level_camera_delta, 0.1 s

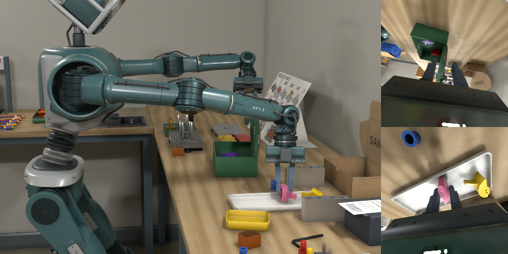R 270 494 1441, -2 97 -22, 99 0 -11, 23. L 222 350 1960, -1 77 -63, 100 1 0, 36. Base. Camera 1386, 0 21 98, 100 0 0

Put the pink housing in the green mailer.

R500475504501497500496 L500500500 B500500500
